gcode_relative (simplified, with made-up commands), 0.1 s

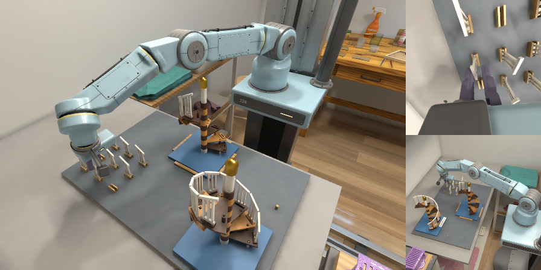R 753 -244 81, 0 -24 -97, -100 0 0, 14. Base. Camera 939 285 566, -63 -45 -64, -57 82 -1

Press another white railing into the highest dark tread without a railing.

G91 G1 X0.0 Y0.1 Z-0.8 A0.0 B0.0 C0.5 S0.0
